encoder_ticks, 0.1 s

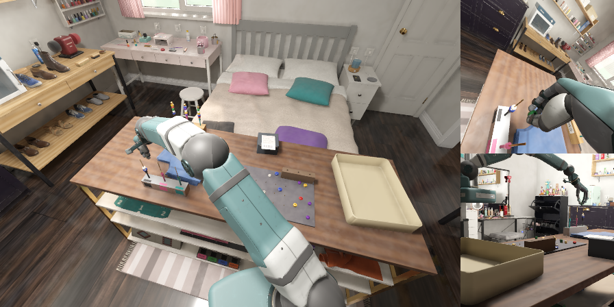R joints -35 56 60 28 1, 648 437 1044, -1 -1 -100, 83 56 -1, 5, tips 15 35 124, 24 55 125, 6 55 126. Torso joints 722. Base. Head -8 47. Camera -7 162 1677, 69 -10 -72, -14 -99 0
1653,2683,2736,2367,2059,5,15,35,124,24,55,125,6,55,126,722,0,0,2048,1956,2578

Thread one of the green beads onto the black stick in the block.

1637,2737,2634,2406,2062,0,14,47,120,23,49,123,6,47,122,722,0,0,2048,1956,2578
